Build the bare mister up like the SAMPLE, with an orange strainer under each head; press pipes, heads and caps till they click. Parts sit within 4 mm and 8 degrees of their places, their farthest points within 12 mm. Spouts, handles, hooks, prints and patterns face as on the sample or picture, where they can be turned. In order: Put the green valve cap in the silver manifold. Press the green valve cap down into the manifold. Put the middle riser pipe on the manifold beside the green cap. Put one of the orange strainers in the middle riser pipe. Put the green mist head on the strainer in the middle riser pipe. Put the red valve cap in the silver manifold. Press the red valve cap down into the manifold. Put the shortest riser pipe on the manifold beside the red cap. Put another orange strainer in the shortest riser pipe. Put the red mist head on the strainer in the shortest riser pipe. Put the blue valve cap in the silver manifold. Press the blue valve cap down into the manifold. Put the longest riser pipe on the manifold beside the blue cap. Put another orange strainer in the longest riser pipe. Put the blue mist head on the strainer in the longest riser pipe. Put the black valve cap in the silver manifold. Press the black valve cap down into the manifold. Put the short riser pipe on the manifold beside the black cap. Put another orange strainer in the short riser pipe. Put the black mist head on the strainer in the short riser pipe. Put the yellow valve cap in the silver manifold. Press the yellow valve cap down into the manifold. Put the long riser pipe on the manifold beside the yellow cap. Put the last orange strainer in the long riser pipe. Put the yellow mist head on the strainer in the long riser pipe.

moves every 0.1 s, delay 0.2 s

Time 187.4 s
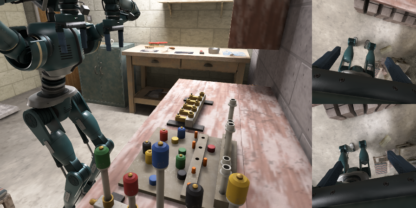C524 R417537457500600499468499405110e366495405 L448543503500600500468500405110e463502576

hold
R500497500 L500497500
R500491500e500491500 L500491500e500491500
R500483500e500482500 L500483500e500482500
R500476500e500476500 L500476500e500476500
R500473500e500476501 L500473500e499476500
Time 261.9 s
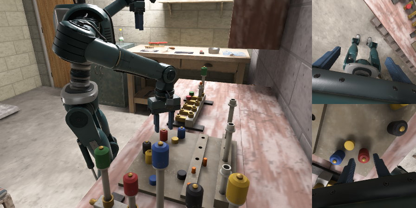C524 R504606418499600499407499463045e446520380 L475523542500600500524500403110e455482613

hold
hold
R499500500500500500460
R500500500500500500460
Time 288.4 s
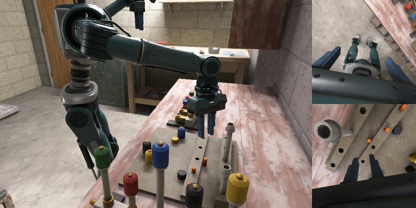C524 R536595388506599490410501456027e461521385 L475523542500600500524500403110e456483613

R500517492
R500506498
hold
hold
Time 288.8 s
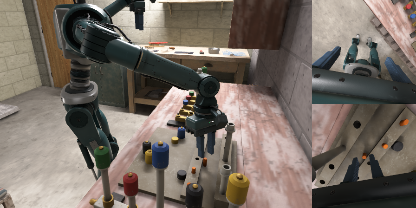C524 R535604380507599489411501454027e461522385 L475523542500600500524500403110e456483613

R500507500500500501500
R499513501e507500502
R499515501e507499502
R500511500
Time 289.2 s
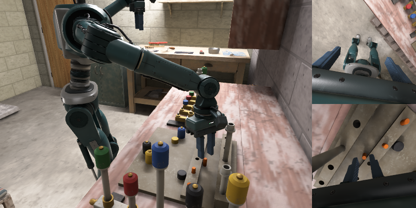C524 R535606381506599489411500454027e462522385 L475523542500600500524500403110e456483613

R500507500
R500502500500499500500
R500500500
R500500500500500500482
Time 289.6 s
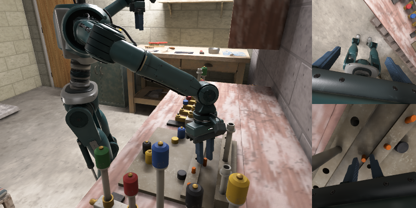C524 R535610381506599489411500454027e464522386 L475523542500600500524500403110e456483613

R500500500
hold
hold
R500498500
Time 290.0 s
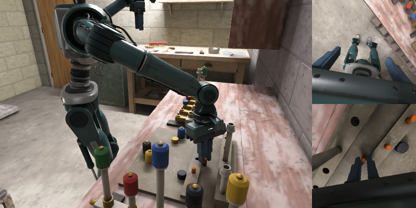C524 R535610381506599489411500454012e464522386 L475523542500600500524500403110e456483613

R500486503
R501472509500501500500
R501463521500503500500
R500462533500504500500
